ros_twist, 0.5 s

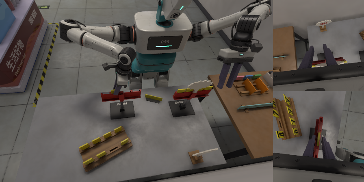R 360 -309 1015, 1 -25 -97, -100 -1 -1, 24. L 489 199 1175, 42 0 -91, 0 -100 0, 35. Base. Camera 807 -293 1676, -54 13 -83, 14 99 6

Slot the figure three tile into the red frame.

right_twist: {linear: {x: 0.014, y: 0.016, z: 0.085}, angular: {x: 0.01, y: 0.00, z: 0.03}}
right_gripper: {position: 0.028}
left_twist: {linear: {x: 0.000, y: 0.000, z: 0.000}, angular: {x: 0.00, y: 0.00, z: 0.00}}
left_gripper: {position: 0.035}
cmd_vel: {linear: {x: 0.000, y: 0.000}, angular: {z: 0.000}}
